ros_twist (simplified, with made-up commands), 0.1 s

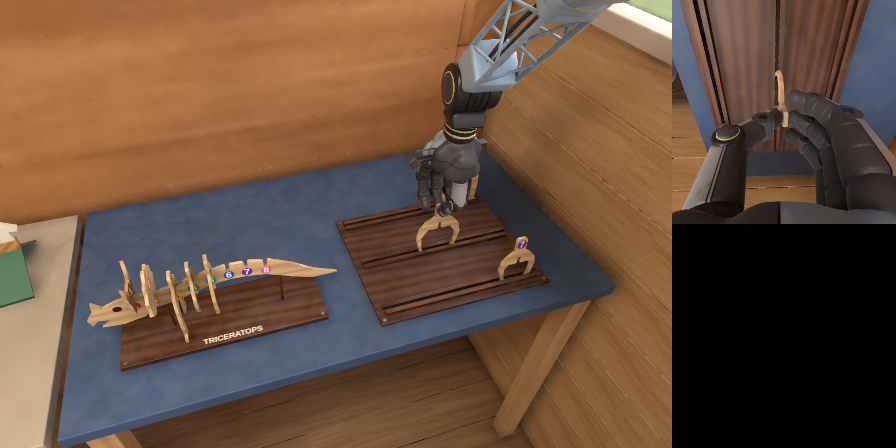R 835 16 130, 6 1 -100, 99 12 6, 4, tips 0 -13 176, 30 13 178, 0 14 179, -30 12 178. Camera 125 372 778, 72 -13 -68, -18 -98 -1

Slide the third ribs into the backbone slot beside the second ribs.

twist: {linear: {x: -0.006, y: 0.001, z: -0.001}, angular: {x: 0.00, y: 0.00, z: 0.00}}
gripper: {position: 0.000}
thumb: {thumb_x: 0.000, thumb_y: -0.020, thumb_z: -0.003}
index: {index_x: 0.000, index_y: -0.014, index_z: 0.000}
middle: {middle_x: 0.000, middle_y: 0.016, middle_z: 0.001}
ring: {ring_x: 0.000, ring_y: -0.014, ring_z: 0.000}
